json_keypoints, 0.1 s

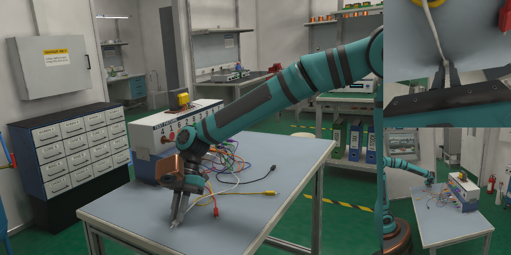R 542 312 20, -16 57 -81, -96 -27 0, 12. Camera -41 804 481, 68 -68 -26, -72 -69 -9
{"arm": {"points": [561.6, 243.6, 117.3, 557.6, 315.9, 20.3, 527.2, 307.3, 20.3]}}

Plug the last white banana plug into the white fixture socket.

{"arm": {"points": [555.9, 236.2, 157.3, 549.4, 307.1, 60.2, 529.9, 302.6, 60.2]}}
